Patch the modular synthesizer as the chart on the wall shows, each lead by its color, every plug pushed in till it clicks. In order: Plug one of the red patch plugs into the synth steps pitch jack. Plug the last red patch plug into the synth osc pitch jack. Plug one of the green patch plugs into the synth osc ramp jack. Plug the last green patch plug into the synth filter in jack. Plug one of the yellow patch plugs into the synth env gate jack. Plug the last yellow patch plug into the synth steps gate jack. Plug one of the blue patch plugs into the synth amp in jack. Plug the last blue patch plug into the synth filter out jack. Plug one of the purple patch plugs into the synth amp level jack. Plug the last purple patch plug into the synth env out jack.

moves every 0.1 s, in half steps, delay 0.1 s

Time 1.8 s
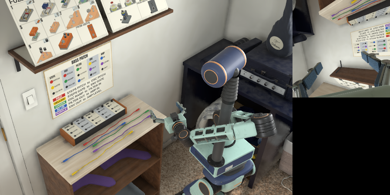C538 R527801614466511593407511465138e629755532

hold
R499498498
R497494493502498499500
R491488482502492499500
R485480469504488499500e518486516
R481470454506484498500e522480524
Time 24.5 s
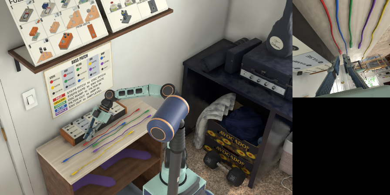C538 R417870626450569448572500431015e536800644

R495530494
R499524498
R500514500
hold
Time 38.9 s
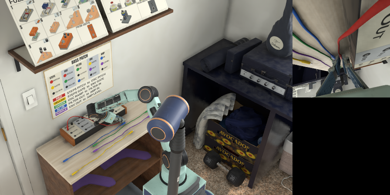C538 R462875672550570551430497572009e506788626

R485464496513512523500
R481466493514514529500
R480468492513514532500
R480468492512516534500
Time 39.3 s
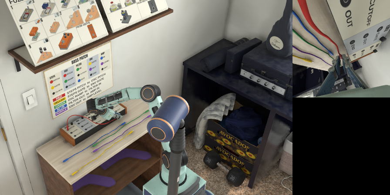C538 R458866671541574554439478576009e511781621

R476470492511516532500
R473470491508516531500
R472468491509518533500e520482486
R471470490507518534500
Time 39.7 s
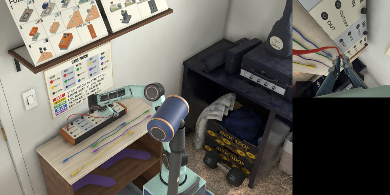C538 R453860669531577555454461580009e514777617

R468472489507518532500
R464472489507518532500
R461472488504518531500
R460474486502518532500
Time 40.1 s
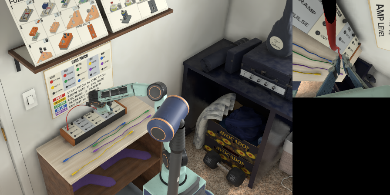C538 R446853667519581556477448582009e517774614

R459474484503518534500
R455478484501518535500
R452478483500518533500
R451482481499518534500
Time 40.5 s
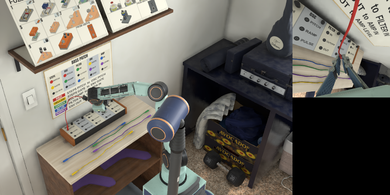C538 R437847663506583556502444583009e518771611

R450484479499516534500e502496495
R449486482499514534500e503498496
R449490482499514534500e502496495
R450494479497514535500
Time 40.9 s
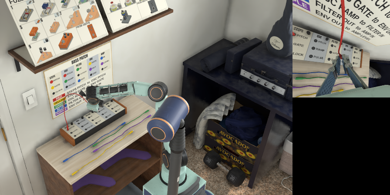C538 R426844659492583555527449582009e518771609

R450496479496514537500
R454500482493510537500
R458504482492508535500
R462510485489508536500
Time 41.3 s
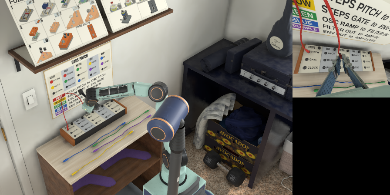C538 R416843655476581553547462580009e519769607

R464514486489506536500
R471516490486504536500
R474520492483504535500e520498506
R476526496484504532500e515502513
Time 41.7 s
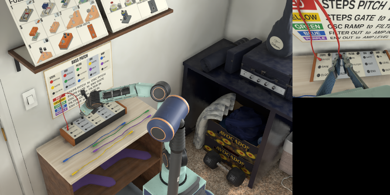C538 R408845652457577548558482580009e522768606

R479532497485502525500e506504513
R484536494491500513500e495506509
R489536496
R494522496
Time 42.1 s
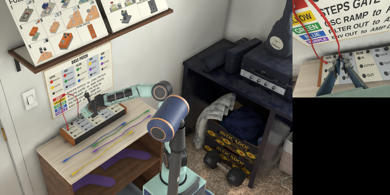C538 R404852651445572541561502579009e523769608

R499506498500500500500
hold
hold
hold
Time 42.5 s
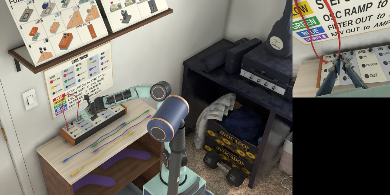C538 R403854650444572541561502579009e522769609

R501506502502500499500
R503512501504500500500
R502514499
R499508498
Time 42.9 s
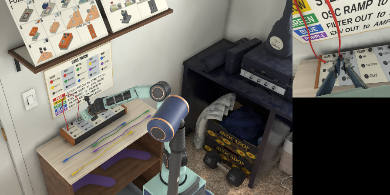C538 R403856651444572542561501579009e521769608

R501508502
R501510502
R500512500
R500512500499500498500
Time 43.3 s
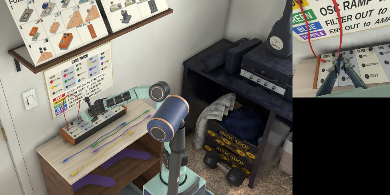C538 R403858651444571542561501579009e520769608

R503516501
R503518501
R504520503498500496500
R504520503496502495500
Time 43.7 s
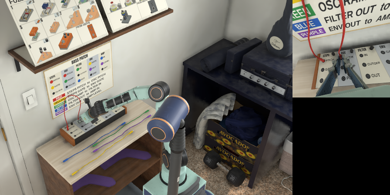C538 R403860650444571542561501580009e519770608

R504522503496502495500
R504524503
hold
hold
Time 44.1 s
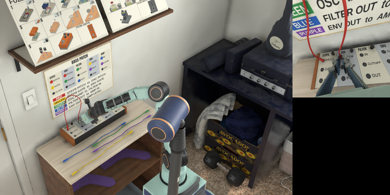C538 R403861650444572541561501580009e519770609

hold
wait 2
R503508501499500498500
R500502500500500500510
R500500500500500500508
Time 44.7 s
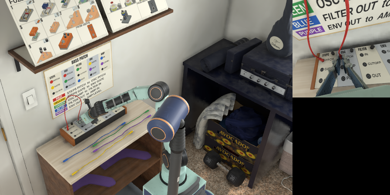C538 R403861650444572542560501580009e519770609

hold
hold
R502498499
R512486492
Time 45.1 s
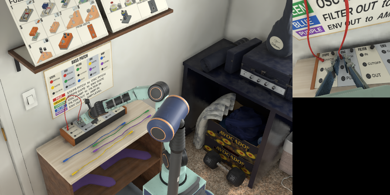C538 R403861650444572541560501580017e519770609

R524468482
R539448470498502501500
R545440465493506503500e555466447
R542446467483512506500e553474459
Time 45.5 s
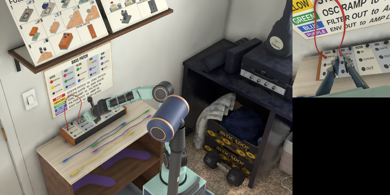C538 R410851645444572541562504578017e528764599

R530460475474516510503e542486477
R518472482469518510500
R514476487469520510500
R506480490469522508500
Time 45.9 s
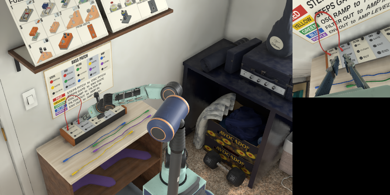C538 R415844641443575535570521569020e534762596

R503484492469522508500
R501488497469522508500
R501492497469522508500
R497494499470522508500
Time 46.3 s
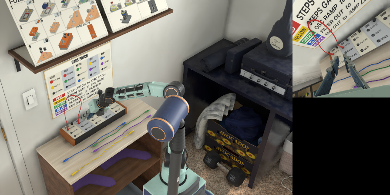C538 R416841640443578526577540549020e537762599

R496498502469522506500
R496498502469522506500
R498498501471522505500e503514530
R502498499470522503500
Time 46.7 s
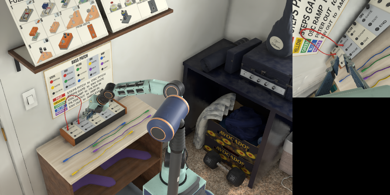C538 R416840640443580517582552525020e538764604

R502498499470522503500
R504498498470522503500
R507500497470522503500
R509502496468522502500
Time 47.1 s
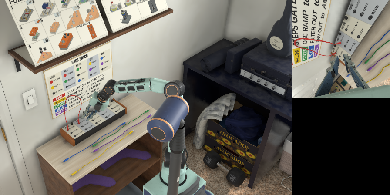C538 R416840640443582508582557499020e539767608

R512502492468520502500
R514502493468520502500
R518504491467520500500
R522508490467516500500
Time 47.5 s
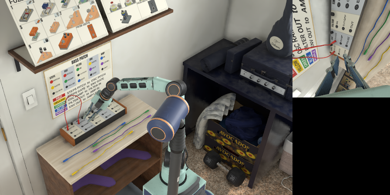C538 R419840638443582497579555473020e541768612

R523512489467516500500
R526514485466514499500
R527518483463512498500
R528520484463512498500
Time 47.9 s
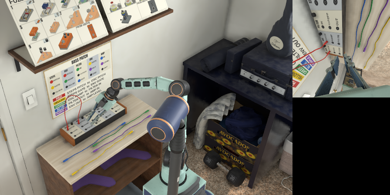C538 R425843635442580483575544451020e546771616

R530524484465510497500
R529530482464506495500e521534543
R525534483463504491500e513542551
R523540487462504489500
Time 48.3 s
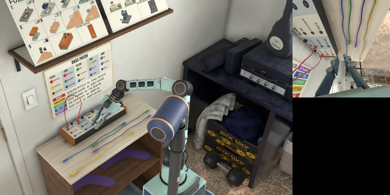C538 R431849632442574466572527436020e551776623

R517544485464502490500
R513554485471500490500
R509558487477500489500
R503554488486500493500
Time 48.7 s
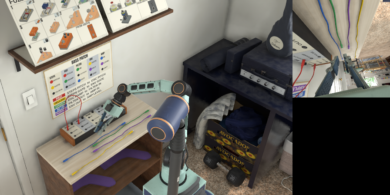C538 R434860629447568449572505431020e551786633

R501542493
R500522496
R499506498
R500500500
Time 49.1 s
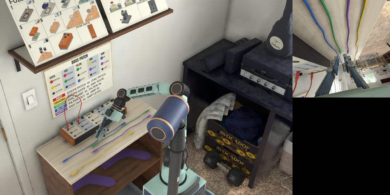C538 R434867627448566446572500431020e549790638

hold
hold
hold
R487508486502502499497
R475516475502504499500e484502503
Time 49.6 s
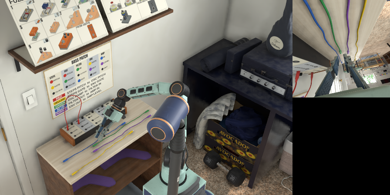C538 R434867627448567447572501431020e549790637

R475526476
R488532488500502500500
R496532495
R499524498
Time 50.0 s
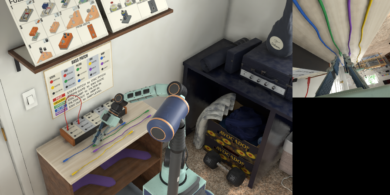C538 R430873623448567448571501430017e545792639

R500514500
hold
R500508500499500498483
hold
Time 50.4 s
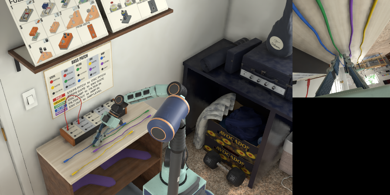C538 R430875623447567448571501429015e545793640

hold
hold
hold
hold
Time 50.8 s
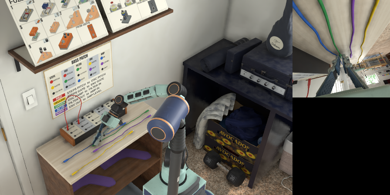C538 R429875623446567448570501429009e545793640

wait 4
R504490498504498498500
R501472502507496501500
R496462506514490507500
R495466507521486512500
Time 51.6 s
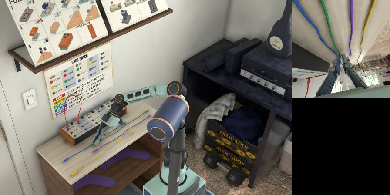C538 R430872623447568449571503430009e545791638

R495470507527484514500
R495472507529484515500
R493472508528482513500e508484485
R493472508528480513500
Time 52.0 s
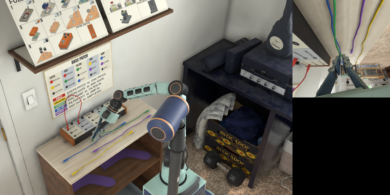C538 R428865625446572457578523441009e547786634

R494474510528480513500
R493474508529480510500
R491474509528480509500
R489474510528480509500
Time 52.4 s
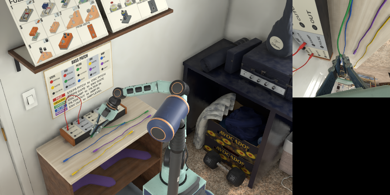C538 R427859627445576465582541460009e548782630

R490474511528480509500
R489476514530478508500
R488476512530478508500
R488476512529478506500
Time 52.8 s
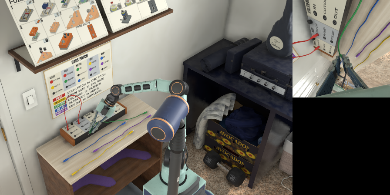C538 R425853629446580474584552484009e546779627

R487476515529478506500e496494491
R487480515529478506500e496496495
R485480516529478506500
R485480516529480506500
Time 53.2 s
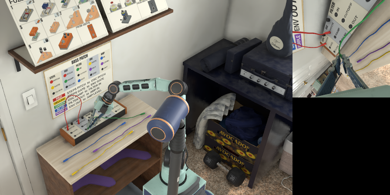C538 R422848632446582483582556511009e545777625

R485482516531480505500
R485484516530480503500
R485486516530480503500
R485488520532480502500
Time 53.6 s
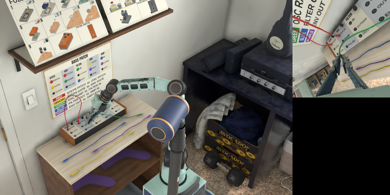C538 R419844635445583493577554536009e543775622

R486492518532482502500
R485496516532484502500
R485500516534486501500
R486502518536486501500
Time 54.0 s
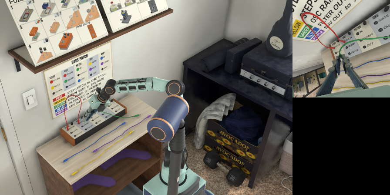C538 R415842640443582508568541560009e540771617

R487508515536488501500
R488512512535490499500
R488516508536492496500e474478455
R490520507538494495500
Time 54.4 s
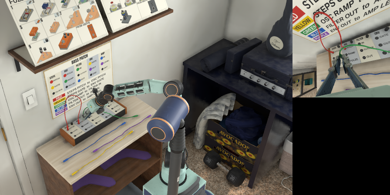C538 R413844642443579522563526573009e537768611

R490524507533496495500
R492528506528496493500
R494534505515498495500
R497534504506500499500
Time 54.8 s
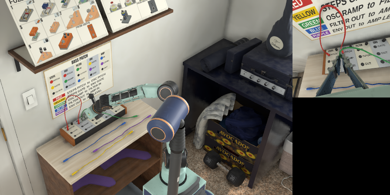C538 R410849644445574538560504580009e529764602

R499524503
hold
hold
hold
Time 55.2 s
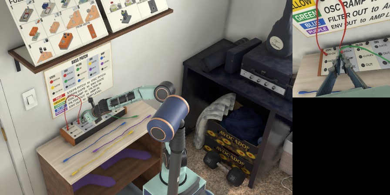C538 R410854644445573540560502580009e526765602

hold
R500506500501500497500
R500514500503500496500
R498514501504500498500
R500510500
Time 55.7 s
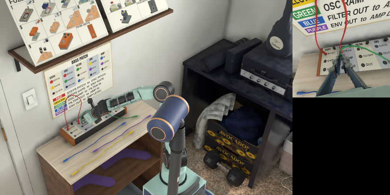C538 R410857644446574541560500580009e525765602

R500508500
R500510500
R500512500
R502514499499500498500
